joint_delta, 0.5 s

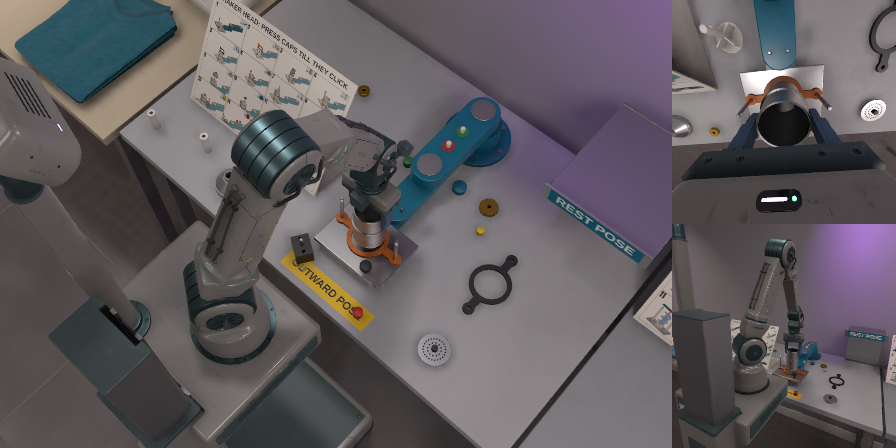R joints 34 16 30 133 -15 34 7, 407 -42 175, 0 0 -100, 0 -100 0, 70. Torso joints 563. Base. Camera -160 -522 1555, 32 33 -89, 68 -73 -3

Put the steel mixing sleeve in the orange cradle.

R494503496509494488508490 B500500500
